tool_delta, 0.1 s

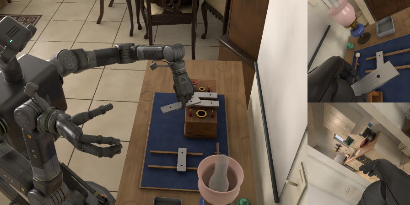R -130 604 570, 97 -1 22, 23 8 -97, 96, tips 15 -12 123, 21 106 124, 4 106 125, -13 107 122, -28 104 102. L 71 1017 1072, 0 100 0, -36 0 93, 19, tips 14 -23 124, 15 -68 125, 7 -45 63, -10 -43 56, -22 -42 50. Base. Camera 1233, -3 68 73, 100 5 0

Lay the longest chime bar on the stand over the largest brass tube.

R500500500500500500500 L468495507500499521485t501484496i502516496m500500500r500500500l500500500 B500500500
